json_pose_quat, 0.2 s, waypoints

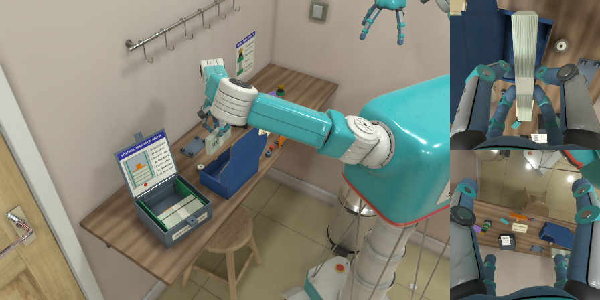R 290 -10 535, 0 0 -100, 0 100 0, 126, tips 0 -73 123, 72 0 123, 0 72 123, -72 0 123. L 434 462 224, -14 -1 -99, 16 99 -3, 25, tips 0 19 122, 20 0 122, 0 -20 122, -20 0 123. Base. Camera -464 876 1011, 67 -33 -66, -44 -90 0
{"right": {"position": [0.290, -0.010, 0.535], "rotation": [0.001, 0.001, -1.000, 0.000], "gripper": 0.126, "thumb": [0.000, -0.073, 0.123], "index": [0.072, 0.000, 0.123], "middle": [0.000, 0.072, 0.123], "ring": [-0.072, 0.000, 0.123]}, "left": {"position": [0.434, 0.462, 0.224], "rotation": [0.071, -0.082, -0.994, 0.009], "gripper": 0.025, "thumb": [0.000, 0.019, 0.122], "index": [0.020, 0.000, 0.122], "middle": [0.000, -0.020, 0.122], "ring": [-0.020, 0.000, 0.123]}, "base": [0.000, 0.000, 0.000]}

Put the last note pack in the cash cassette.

{"right": {"position": [0.290, -0.011, 0.535]}, "left": {"position": [0.413, 0.511, 0.213], "rotation": [0.091, -0.121, -0.988, 0.012], "gripper": 0.011, "thumb": [0.000, -0.006, 0.105], "index": [-0.016, -0.002, 0.093], "middle": [-0.003, 0.017, 0.094], "ring": [0.019, -0.002, 0.092]}}
